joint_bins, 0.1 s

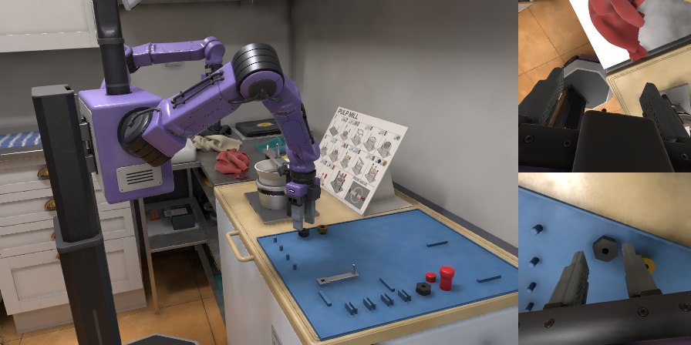R joints 134 39 20 114 100 53 -80, 452 -270 50, 0 0 -100, 94 33 -1, 42. L joints 158 60 32 99 82 112 -148, 470 381 292, 0 0 -100, 71 -70 0, 94. Torso joints 689. Base. Camera -130 -1189 567, 42 85 -32, 89 -45 -5

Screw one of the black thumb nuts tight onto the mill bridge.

123 127 128 127 126 124 131 113 128 128 128 128 128 128 128 255 128 128 128 128
